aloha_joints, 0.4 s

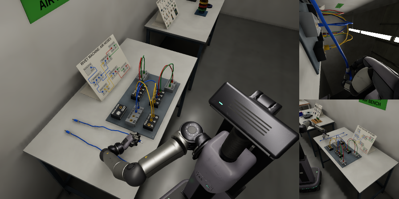R joints 84 -2 -52 88 7 -93 103, 178 -388 94, -78 31 -54, -62 -31 72, 2, tips 16 30 89, 16 49 91, 6 38 52, -8 37 46. Torso joints 821. Base. Camera 511 87 1118, -41 -51 -76, -80 59 4
[1.473, -0.031, -0.905, 1.535, 0.129, -1.621, 1.790, 0.02, 0.016, 0.030, 0.089, 0.016, 0.049, 0.091, 0.006, 0.038, 0.052, -0.008, 0.037, 0.046, 0.821, 0.000, 0.000, 0.000]

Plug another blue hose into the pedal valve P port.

[1.307, -0.144, -0.997, 1.666, 0.068, -1.466, 2.024, 0.00, 0.016, 0.041, 0.084, 0.018, 0.036, 0.083, 0.006, 0.038, 0.053, -0.008, 0.036, 0.047, 0.821, 0.000, 0.000, 0.001]
